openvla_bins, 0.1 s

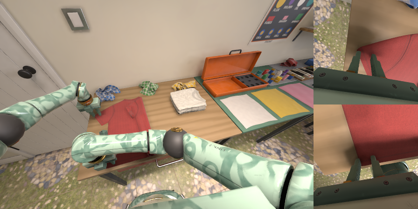R -224 273 490, 0 67 75, 96 -20 18, 28. L -388 63 675, 0 66 75, 96 -21 18, 27. Base. Head -8 48. Camera 1347, 0 -67 -74

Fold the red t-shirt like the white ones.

128 129 128 128 128 128 64 128 129 129 128 128 128 63 128 128 128 128 128
